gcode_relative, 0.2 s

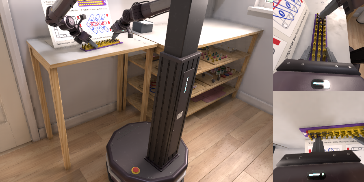R 425 -67 842, 67 -1 -74, 1 100 -1, 0. L 434 87 820, 0 -73 -68, -100 0 0, 50. Base. Camera -566 760 1216, 58 -63 -51, -71 -70 7

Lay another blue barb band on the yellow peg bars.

T1 G91 G1 X0.0 Y5.3 Z-0.2 A0.0 B0.0 C0.0 S1.6
T2 G91 G1 X-0.2 Y-0.4 Z0.1
